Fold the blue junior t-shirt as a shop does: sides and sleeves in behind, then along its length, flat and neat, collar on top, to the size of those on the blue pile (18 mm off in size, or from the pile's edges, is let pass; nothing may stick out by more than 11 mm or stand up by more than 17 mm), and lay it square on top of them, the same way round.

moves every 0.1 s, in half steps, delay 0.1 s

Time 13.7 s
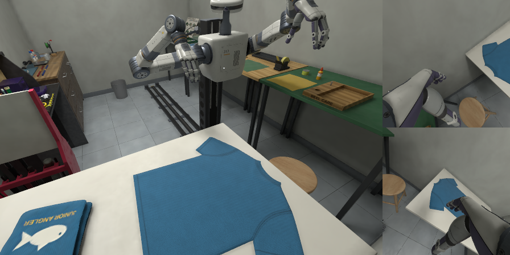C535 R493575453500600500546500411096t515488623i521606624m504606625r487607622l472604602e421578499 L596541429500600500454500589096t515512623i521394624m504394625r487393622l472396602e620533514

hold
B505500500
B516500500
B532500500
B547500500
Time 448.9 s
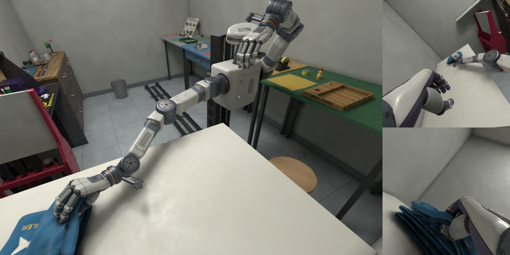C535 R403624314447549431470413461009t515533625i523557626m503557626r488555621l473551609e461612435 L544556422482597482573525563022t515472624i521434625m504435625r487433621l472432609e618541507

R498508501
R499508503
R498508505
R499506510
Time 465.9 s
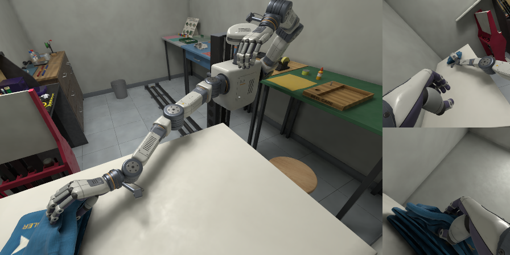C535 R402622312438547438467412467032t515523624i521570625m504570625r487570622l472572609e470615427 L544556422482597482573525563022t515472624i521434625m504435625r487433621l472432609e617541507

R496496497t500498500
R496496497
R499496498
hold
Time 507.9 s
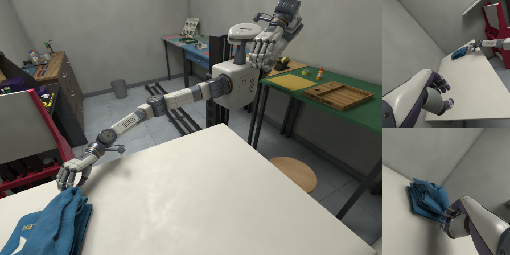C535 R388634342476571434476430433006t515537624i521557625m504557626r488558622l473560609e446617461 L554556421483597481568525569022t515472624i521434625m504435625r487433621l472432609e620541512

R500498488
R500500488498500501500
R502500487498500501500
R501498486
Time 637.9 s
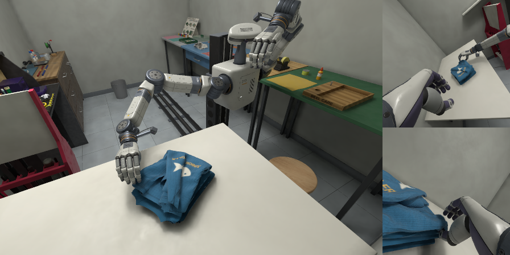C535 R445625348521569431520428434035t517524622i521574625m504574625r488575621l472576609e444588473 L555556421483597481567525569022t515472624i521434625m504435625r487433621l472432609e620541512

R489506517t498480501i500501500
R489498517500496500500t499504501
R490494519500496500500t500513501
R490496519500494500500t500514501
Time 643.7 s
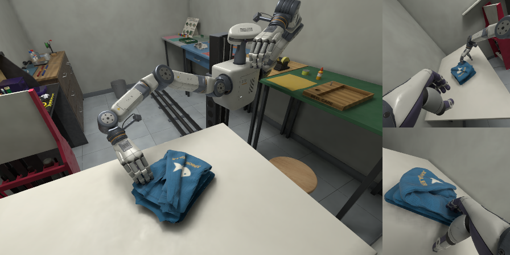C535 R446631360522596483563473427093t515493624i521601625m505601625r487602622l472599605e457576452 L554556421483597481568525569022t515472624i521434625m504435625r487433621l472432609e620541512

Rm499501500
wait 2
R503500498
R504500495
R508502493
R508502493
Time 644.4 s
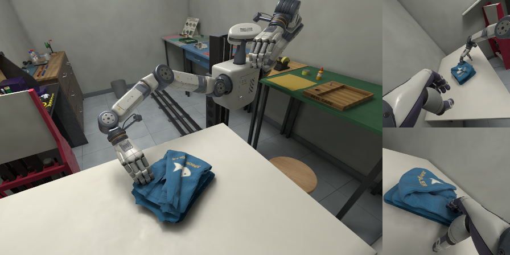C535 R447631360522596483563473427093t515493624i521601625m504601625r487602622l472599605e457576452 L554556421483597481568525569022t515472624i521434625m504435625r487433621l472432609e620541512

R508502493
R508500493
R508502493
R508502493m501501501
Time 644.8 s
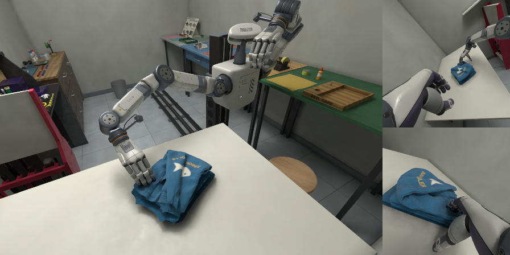C535 R448631358522596483563473427093t515493624i521601625m504601625r487602622l472599605e458576451 L554556421483597481568525569022t515472624i521434625m504435625r487433621l472432609e620541512

R508502493
R508500493t500504500i500495500m500495500r500495500l500498501
R504496495500500500500m500496500
R501488497497500499500m500496500
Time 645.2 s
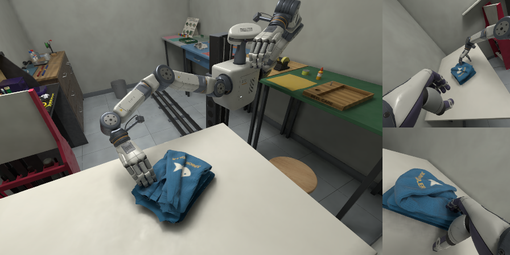C535 R450631357522596483563473427089t515495625i521598625m504599626r487599622l472598606e458576451 L554556421483597481568525569022t515472624i521434625m504435625r487433621l472432609e620541512

R500482500495500498500t500504501i500497501m500499500r500494500l500496502
R500476500494500497500t501516501i500491501m500495500r500494500
R500474500494500497500t500505501i500496501m500499500
R498474501t501513500i500493500m500497500
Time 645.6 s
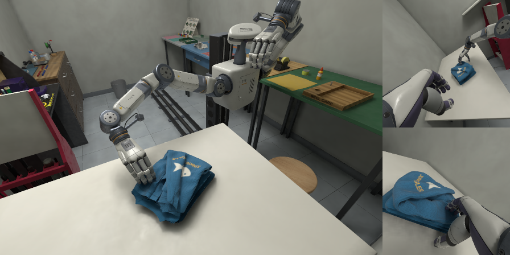C535 R450628357524595480563470428074t515505626i521591626m504595626r488592622l472594607e458575451 L554556421483597481568525569022t515472624i521434625m504435625r487433621l472432609e620541512

R498476501496500497500t500491499i500506499m500501500r500505500l500503499
R500480500496500497500r500505500
hold
R500496500
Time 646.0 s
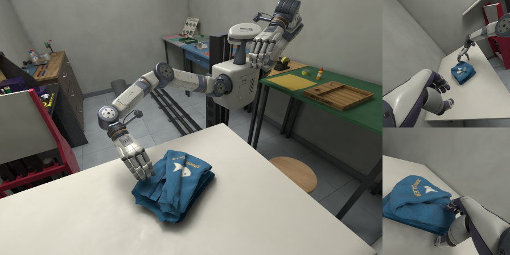C535 R450623357525594478562467429080t515500625i521595626m504596626r487596622l472596607e458575453 L554556421483597481568525569022t515472624i521434625m504435625r487433621l472432609e620541512

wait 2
R502496499497500499500t500502500i500498500m500499500r500499500l501500500
R503492498494498497500t500513501i500492501m500496500r500497500l500499501
R503488498493498495500t500502500i500498500m500499499
R503488498493498495500t500515501i500491501m500495500r500496500l500498501
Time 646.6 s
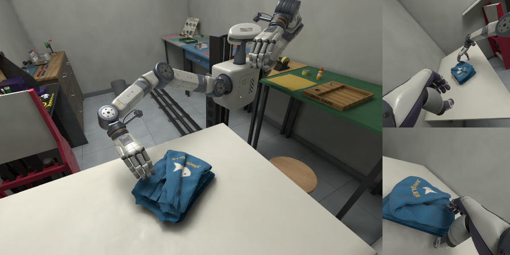C535 R450622357526594476562465430078t515501625i521593626m504595626r488595622l473595607e457574453 L554556421483597481568525569022t515472624i521434625m504435625r487433621l472432609e620541512

R504488495493498495500t500497499i500500499m500498500
R504488495491498496500t500507500i500496500m500496500r500497500l500497501
R506488494491498496500t500494498i500502499r500498500
R507488496491498496500t500505500i500496500m500497500r500497500l500497501
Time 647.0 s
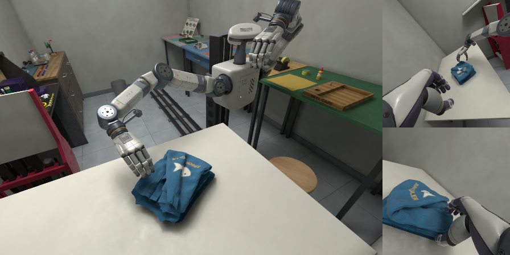C535 R451620356529591472562459433068t515507625i521589626m504591625r488591622l473593608e456576454 L554556421483597481568525569022t515472624i521434625m504435625r487433621l472432609e620541512

R506488494491498496500t501519498i500487500m500492500
R508490493490498494500t500505500i500496500m500498500r500496500l500497501
R507492492492498493500t501514498i500492500m500493500
R509492491491498491500t499490500i500504500m500499500r500496500
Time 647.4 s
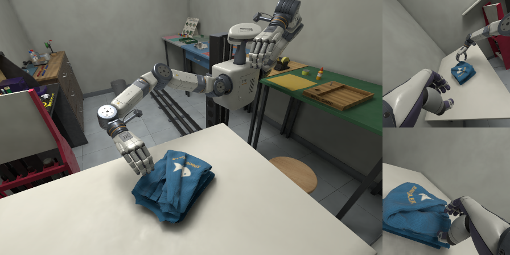C535 R452618355532589466562454436048t516520624i521580626m504585625r488588622l472590609e455576455 L554556421483597481568525569022t515472624i521434625m504435625r487433621l472432609e620541512

R509492491491496491500m500499500l500499500
R510492490491496491500t499491500i500503500m500499500r500497500l500498500
R509492488491496491500m500499500
R509492488490498490500m499500500r500496500l500495500
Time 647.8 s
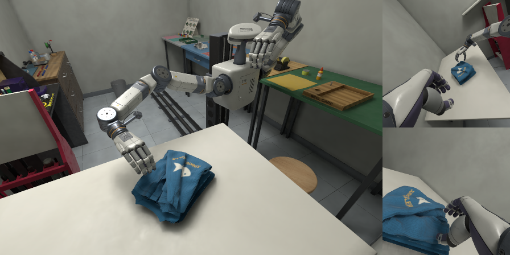C535 R454616353537585462560447440057t515511624i521583626m504583625r488584622l472587609e454579455 L554556421483597481568525569022t515472624i521434625m504435625r487433621l472432609e620541512

R511494487490498490500t501510500i500495500m500498500r500497500l500496500
R511496487490498490500t500504500i500496500m500496500r500496500l500496500
R512496484490496490500t501513499i500493499r500498500
R512496484492496490500t500499500i500498500m500496500r500497500l500498500
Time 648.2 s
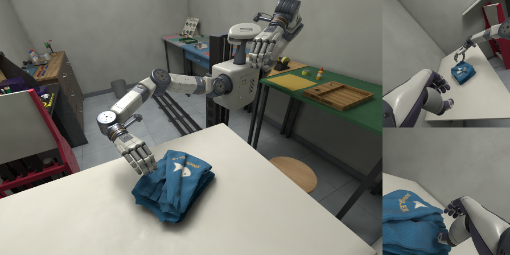C535 R456615350543580457557439445049t515517624i521579626m504581625r488581622l472582609e453583454 L554556421483597481568525569022t515472624i521434625m504435625r487433621l472432609e620541512

R514498483494496490500t500506500i500496500m500498500l500498500
R514498483495498491500t500498500i500500501m500499500r500498500l500497500
R516500484494498494500t500498500m500499500l500498500
R515500482495498496500t500497500i500500499m500498500r500498500l500498500
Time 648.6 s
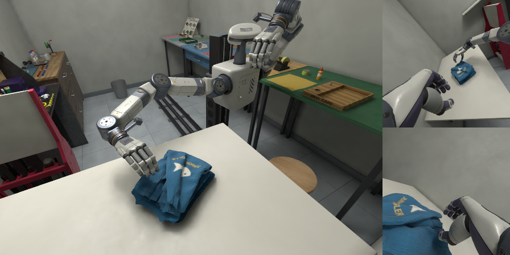C535 R459614347549575455555433449041t515521624i521575626m504577625r488578622l472580609e454587451 L554556421483597481568525569022t515472624i521434625m504435625r487433621l472432609e620541512

R517502481495496496500i500499499
R519502480i500498499m500499500r500498500l500498500
R519504480498498497500t500506500i500496500m500499500
R519504480498498497500t500502500i500499500m500498500r500498500
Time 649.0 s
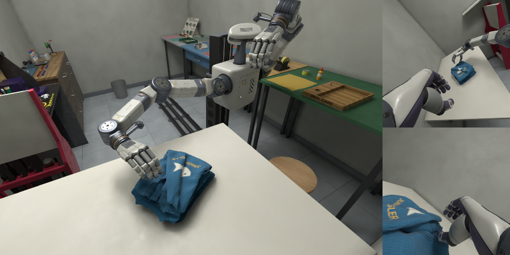C535 R462614344552572454554430452042t515518624i521575625m504576625r488576622l472578609e454590448 L554556421483597481568525569022t515472624i521434625m504435625r487433621l472432609e620541512

R519506480t500510499i500496500m500497500l500499500
R521506479499496498500t500499500i500501500m500499500
R521506479m500499500
R521506479499498498500
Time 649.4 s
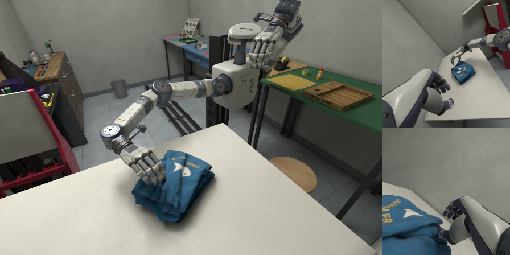C535 R466615340554571454553429454033t515525624i521572625m504573625r488574622l472576609e456593445 L554556421483597481568525569022t515472624i521434625m504435625r487433621l472432609e620541512

R519506480
R520506482
R518508483
R518510483
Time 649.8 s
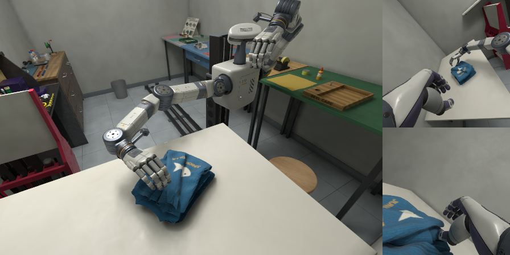C535 R470616336555570454553429454038t515521624i521574625m504573625r488574622l472576609e457597441 L554556421483597481568525569022t515472624i521434625m504435625r487433621l472432609e620541512

R517510486
R517508486
R518504488
R518502488
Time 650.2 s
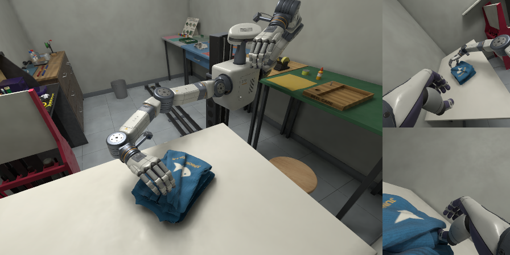C535 R473618333555570454553429454038t515521624i521574625m504573625r488574622l472576609e458599440 L554556421483597481568525569022t515472624i521434625m504435625r487433621l472432609e620541512

R519500489
R518502492
R518500492
R518500495
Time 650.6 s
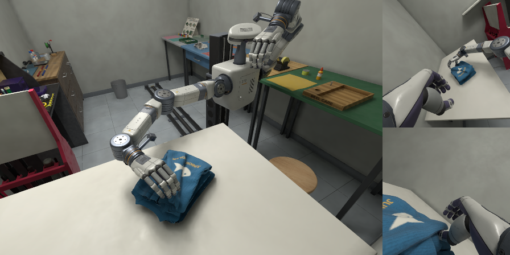C535 R477618331555570454553429454038t515521624i521574625m504573625r488574622l472576609e459600439 L554556421483597481568525569022t515472624i521434625m504435625r487433621l472432609e620541512

hold
hold
hold
R500500500
hold
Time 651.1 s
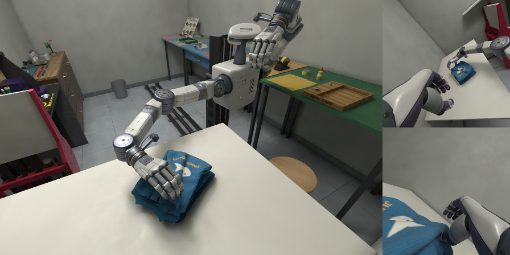C535 R479618331555570454553429455038t515521624i521574625m504573625r488574622l472576609e459600439 L554556421483597481568525569022t515472624i521434625m504435625r487433621l472432609e620541512

Rt500501500r500494500l500494500
R498502501t500506500i500498500m500498500
Rt500504500i500496500m500495500
R497502502t500504500
R497502502t500503500i500496500m500495500r500497500l500497500
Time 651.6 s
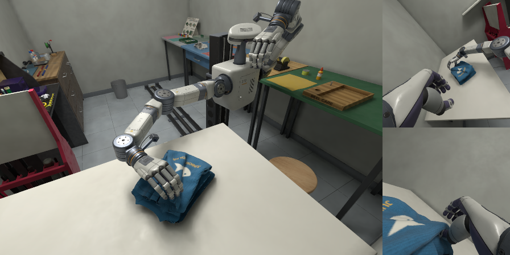C535 R479618331555570454553429454031t515525624i521571625m504570625r488568622l472571609e459600439 L554556421483597481568525569022t515472624i521434625m504435625r487433621l472432609e620541512

R497502504t500503500i500496500m500496500
Rt500503500m500495500r500495500l500495500
R499502503t500504500i500496500m500496500
R497502502i500496500m500495500r500495500l501495500
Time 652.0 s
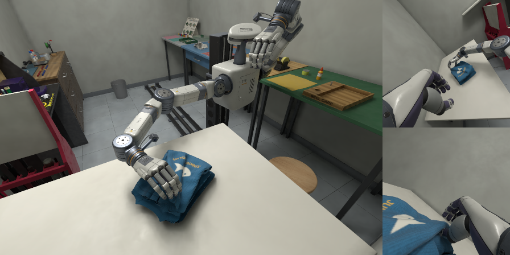C535 R478619331555570454553429454023t515528624i521567625m504564625r488565622l472567609e459600439 L554556421483597481568525569022t515472624i521434625m504435625r487433621l472432609e620541512

R497502502t500504500m500496500
R497502502t500504500i500496500m500495500r500495500l500495500
Ri500496500m500496500l500496500
R497502502t499504500m500495500r500495500l500495500
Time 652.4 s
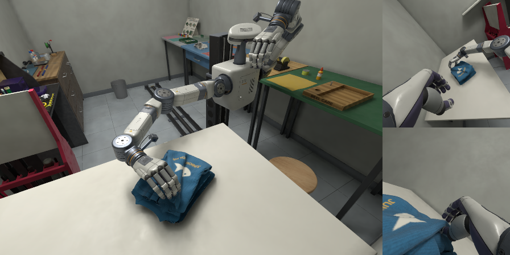C535 R478619332555570454553429455013t516532624i521562625m504559625r488559622l472561609e459600439 L554556421483597481568525569022t515472624i521434625m504435625r487433621l472432609e620541512

Rt499504500i500496500m500495500r500495500l500494500
R497502502t500504500i500496500m500495500r500495500l500494500
Rt500504500i500496500m500495500r500495500l500494500
Rt500504500i500496500m500494500r500495500l500494500
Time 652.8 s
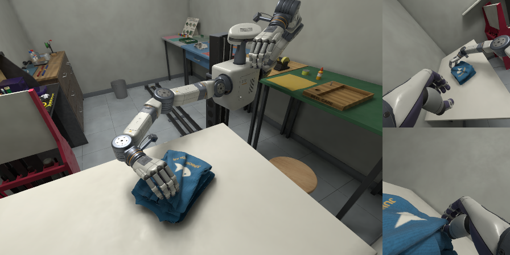C535 R477619332555570454553429454004t515536624i521558625m504554626r488554622l472555609e458600440 L554556421483597481568525569022t515472624i521434625m504435625r487433621l472432609e620541512

Rt500505500i500495500m500494499r500495500
Rt500506500i500495500m500494499r500495500
Rt500504499i500494499
Rt500503499i500493499
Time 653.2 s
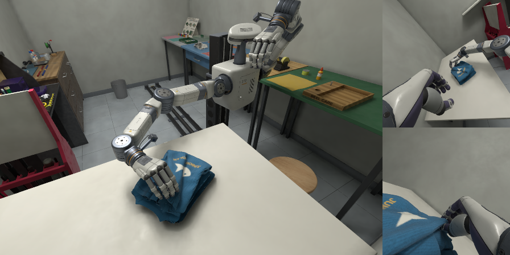C535 R477619332555570454553429455002t515536626i521555626m504551627r488548622l472550609e458599440 L554556421483597481568525569022t515472624i521434625m504435625r487433621l472432609e620541512

Ri500493498
Rt500506498
Rt501512497i499497499m501495498
Rt501517495i499495498m501494497
R500498500t502519494i499493497m501493496
R497494502500502500500
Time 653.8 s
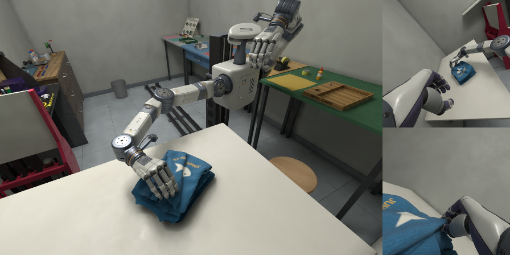C535 R477619332555570454553429454001t515535626i521553626m504550627r488546622l472549609e458599440 L554556421483597481568525569022t515472624i521434625m504435625r487433621l472432609e620541512

R492490502498506501500
R490486503498508501500
R489486504500508500500
R487486505500508500500
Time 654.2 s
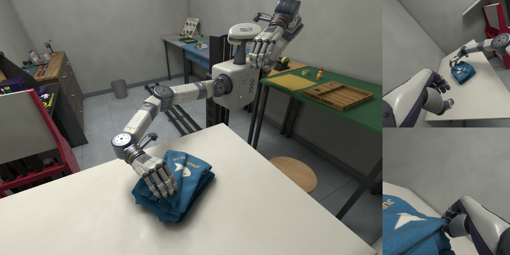C535 R476618332553570452552429453001t515536626i522552626m504551627r488546622l472549609e458597441 L554556421483597481568525569022t515472624i521434625m504435625r487433621l472432609e620541512

R485490506500510500500
R483490507500512500500
R483492507500512500500
R482492508500512500500
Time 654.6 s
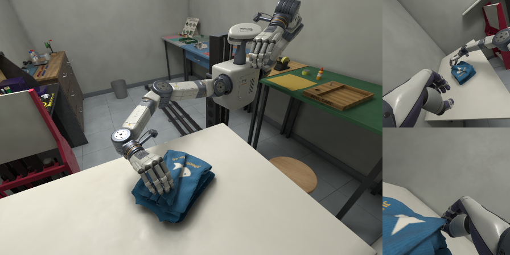C535 R473616333550570449549428450001t515536626i522552626m504551627r488546622l472549609e456592445 L554556421483597481568525569022t515472624i521434625m504435625r487433621l472432609e620541512

R479494507500512500500
R477496508500514500500
R478496510500514500500
R478496510500514500500
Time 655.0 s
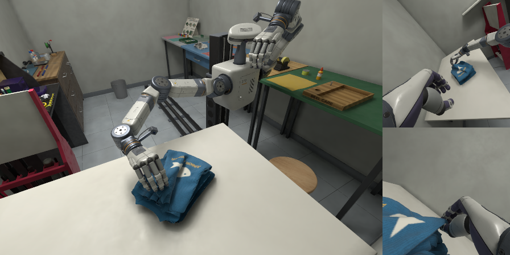C535 R469614334546570445545428446001t515536626i522552626m504551627r488546622l472549609e454588449 L554556421483597481568525569022t515472624i521434625m504435625r487433621l472432609e620541512

R478496510500514500500
R478500510500514500500
R479500512500512500500
R480502513500512500500
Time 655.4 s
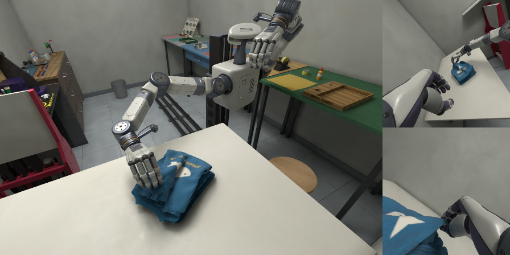C535 R465614336541570441539428443001t515536626i522552626m504551627r488546622l472549609e452585454 L554556421483597481568525569022t515472624i521434625m504435625r487433621l472432609e620541512

R480502513500512500500
R482504512501512502500
R484504511501512502500
R485506511500512500500
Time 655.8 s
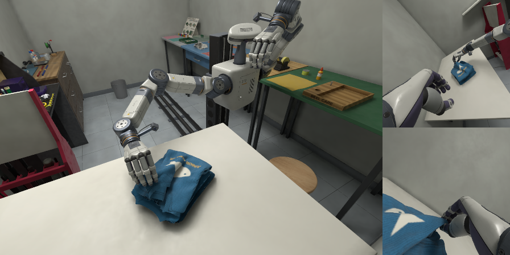C535 R461614338536570438535428440001t515536626i522552626m504551627r488546622l472549609e451583459 L554556421483597481568525569022t515472624i521434625m504435625r487433621l472432609e620541512

R485506511500512500500
R485506511500510500500
R487506510500510500500
R487506510500508500500
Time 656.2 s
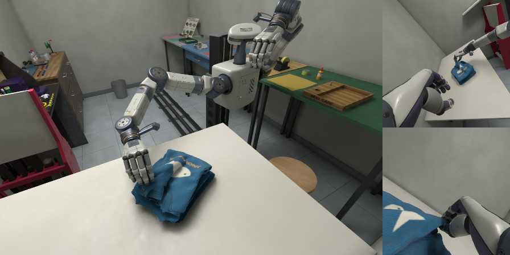C535 R458615340531570435530428437001t514536625i522552626m504551627r488546622l472549609e449582463 L554556421483597481568525569022t515472624i521434625m504435625r487433621l472432609e620541512

R490506508500508500500
hold
hold
R500500500
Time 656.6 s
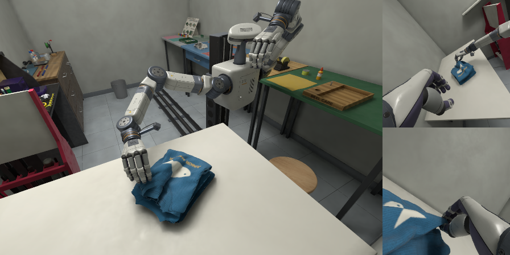C535 R456616342528570434527428436001t514536625i522552626m504551627r488546622l472549609e448582465 L554556421483597481568525569022t515472624i521434625m504435625r487433621l472432609e620541512

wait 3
R497500502
R493502504500502500500
R490504506500504500500
R490504506500504500500
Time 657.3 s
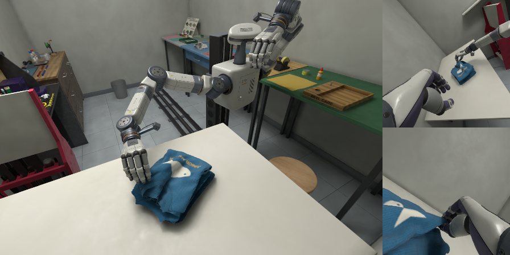C535 R455617342527570434527428436001t514536625i522552626m504551627r488546622l472549609e448582466 L554556421483597481568525569022t515472624i521434625m504435625r487433621l472432609e620541512

R488506507500504500500
R486506508500504500500
R486508508500504500500
R488508507500504500500
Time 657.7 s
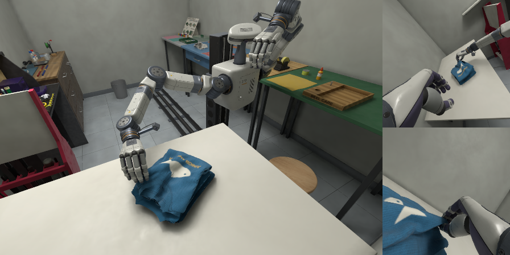C535 R453618344526570433525428435001t514536625i522552626m504551627r488546622l472549609e447583467 L554556421483597481568525569022t515472624i521434625m504435625r487433621l472432609e620541512

R488510507500504500500
R489510509500504500500
R489510509500504500500
R490510508
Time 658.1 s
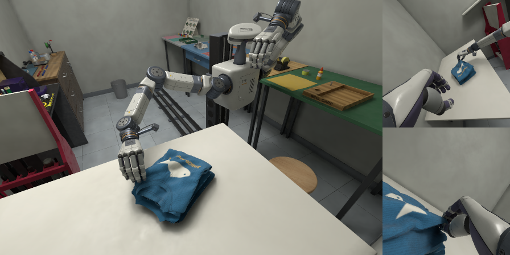C535 R450619345524570432523428434001t514536625i522552626m504551627r488546622l472549609e447584469 L554556421483597481568525569022t515472624i521434625m504435625r487433621l472432609e620541512

R490510506500504500500
R490510506
R491510505
R494508506500502500500
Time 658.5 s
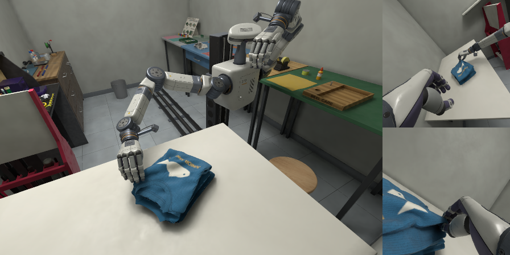C535 R448621346522570432522428434001t514536625i522552626m504551627r488546622l472549609e446585470 L554556421483597481568525569022t515472624i521434625m504435625r487433621l472432609e620541512

R497506502
hold
hold
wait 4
R500502500500496500500
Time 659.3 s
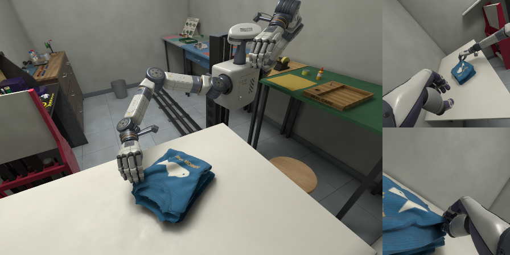C535 R448622347522570432521428434001t514536625i522552626m504551627r488546622l472549609e445585471 L554556421483597481568525569022t515472624i521434625m504435625r487433621l472432609e620541512

R502504499500492500500
R502506499500490500500
R503506496502490499500r500501500
Rt501514496i499495498m500496497r500503500l500502500
